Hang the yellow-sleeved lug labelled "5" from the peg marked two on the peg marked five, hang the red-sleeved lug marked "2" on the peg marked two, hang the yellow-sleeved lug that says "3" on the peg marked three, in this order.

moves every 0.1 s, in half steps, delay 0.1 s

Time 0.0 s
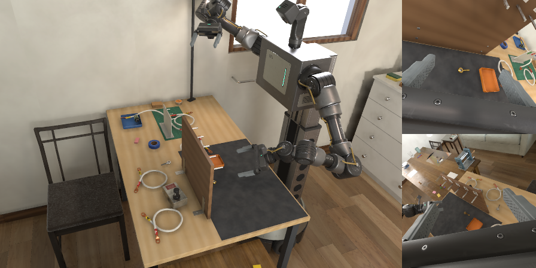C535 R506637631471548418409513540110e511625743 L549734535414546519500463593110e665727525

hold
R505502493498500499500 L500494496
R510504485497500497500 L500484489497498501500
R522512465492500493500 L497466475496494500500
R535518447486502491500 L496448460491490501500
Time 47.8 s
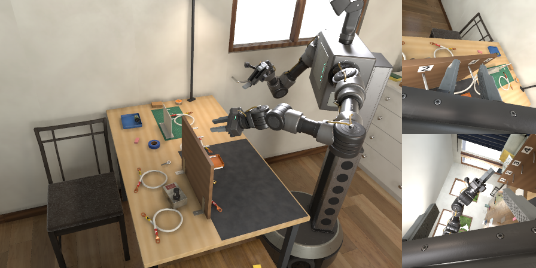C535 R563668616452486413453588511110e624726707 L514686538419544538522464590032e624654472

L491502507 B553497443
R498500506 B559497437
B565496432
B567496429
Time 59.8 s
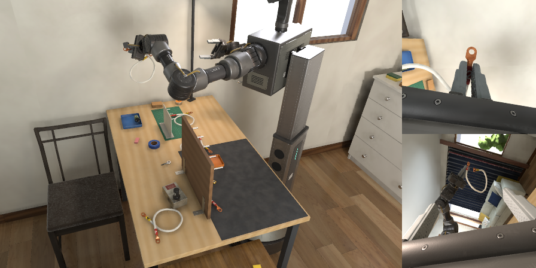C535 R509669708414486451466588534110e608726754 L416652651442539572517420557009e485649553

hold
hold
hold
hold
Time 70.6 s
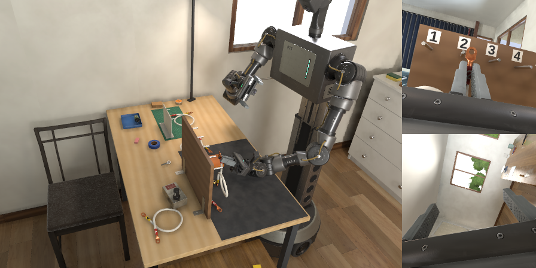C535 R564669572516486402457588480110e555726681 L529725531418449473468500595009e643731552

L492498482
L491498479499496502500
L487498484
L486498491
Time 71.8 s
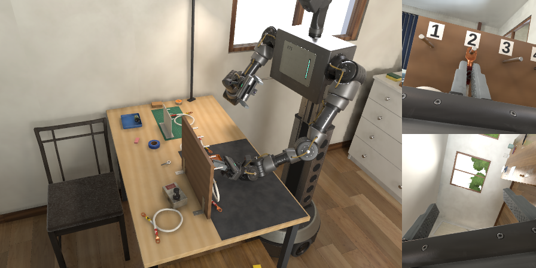C535 R564669572516486402457588480110e555726681 L517725524419448471466500594009e627726556

hold
hold
hold
hold
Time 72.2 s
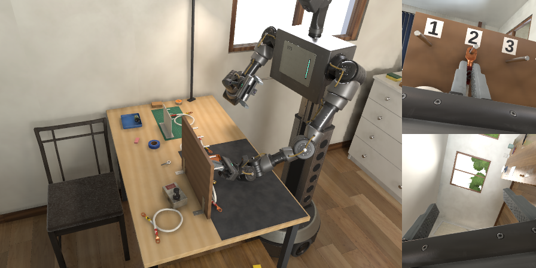C535 R564669572516486402457588480110e555726681 L516725523419449471466500594009e626726557

L499498502
hold
hold
hold
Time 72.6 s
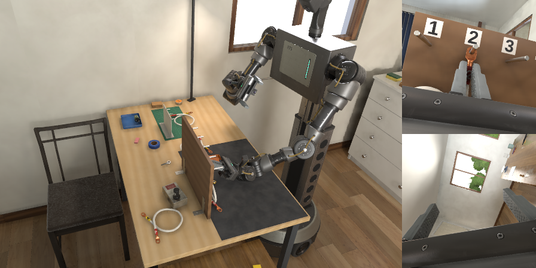C535 R564669572516486402457588480110e555726681 L516725523419449471466500594009e626726557

hold
hold
hold
hold
hold
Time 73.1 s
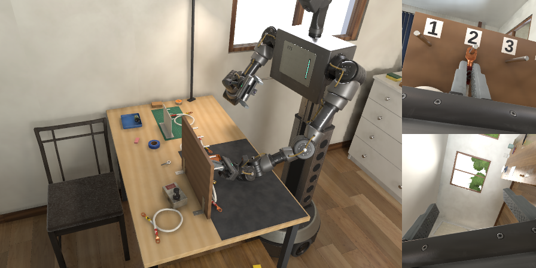C535 R564669572516486402457588480110e555726681 L516725523419449471466500594009e626726557

hold
L502500501500500500517
hold
hold
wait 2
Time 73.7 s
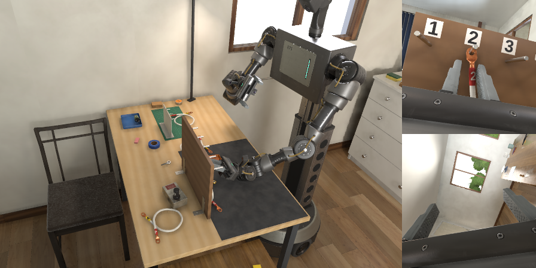C535 R564669572516486402457588480110e555726681 L516725523419449471466500594026e626726557

hold
hold
L507500503
L521498508
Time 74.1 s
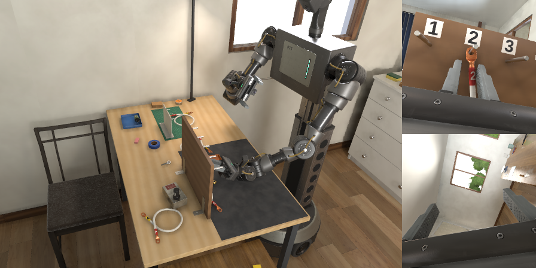C535 R564669572516486402457588480110e555726681 L516725523419449471466500594026e626726557

L539496515
L558492516
L573490511
L582488499498502499500
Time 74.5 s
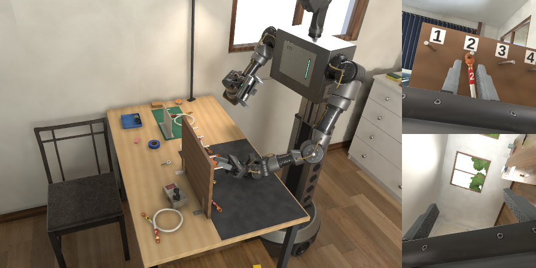C535 R564669572516486402457588480110e555726681 L526724526419449471466500594026e636729553

L585486474495504496500
L584486448493504491500
L579486427491504490500
L577486416491504490500
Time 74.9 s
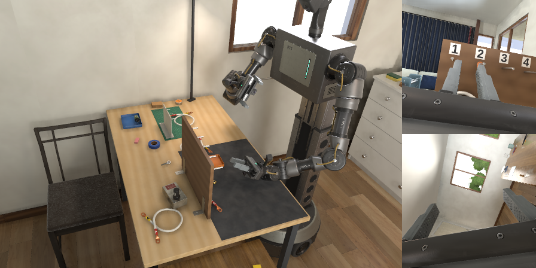C535 R564669572516486402457588480110e555726681 L545721517416453475468506595026e662727536

L567488419491504490500
L554492435493504491500
L539492455496504494500
L523494472497502497500
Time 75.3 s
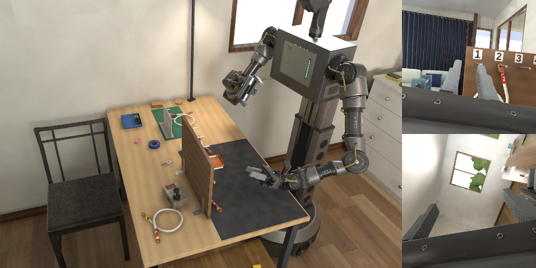C535 R564669572516486402457588480110e555726681 L558719502412457480472513595026e675719525

L509498488
hold
hold
R494508511502502494460
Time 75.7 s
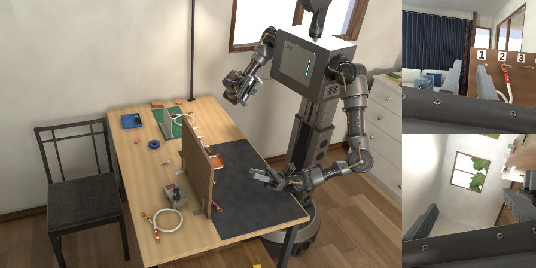C535 R564669572516486402457588480110e555726681 L559719501412458480472514595026e676718524

R486516520504504489460
R472532539508508478460
R459546557510512467460
R449558573513516460460
